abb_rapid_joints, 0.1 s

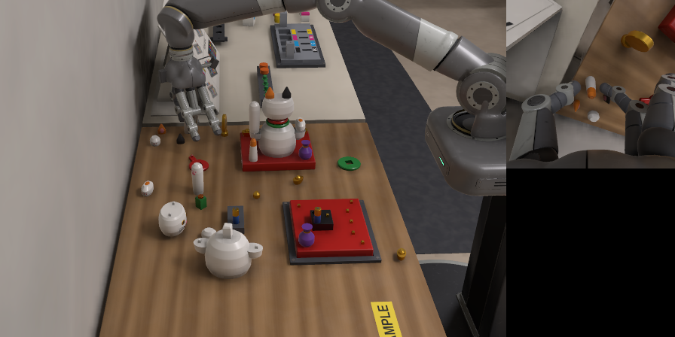R joints 27 61 24 47 -46 91 -154, 760 -216 40, -2 4 -100, -45 89 5, 34, tips 0 -30 175, 30 121 161, 0 27 178, -30 121 161. Torso joints 644. Base. Camera 647 1365 904, -3 -84 -54, -100 4 0
MoveAbsJ [27.1,61.4,23.5,46.8,-46.3,91.5,-154.3], vmax, fine, tool0;
g_MoveTo 33.6;
Set_thumb [0.0,-30.3,175.5];
Set_index [30.3,120.5,160.6];
Set_middle [0.0,26.6,177.6];
Set_ring [-30.3,120.7,160.6];
Set_torso [643.9];
Set_base [0.0,0.0,0.0];

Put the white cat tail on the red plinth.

MoveAbsJ [27.3,61.8,23.7,47.8,-45.9,89.7,-153.3], vmax, fine, tool0;
g_MoveTo 30.0;
Set_thumb [0.0,-28.2,174.8];
Set_index [30.3,123.9,157.4];
Set_middle [0.0,23.1,176.7];
Set_ring [-30.3,123.2,158.2];
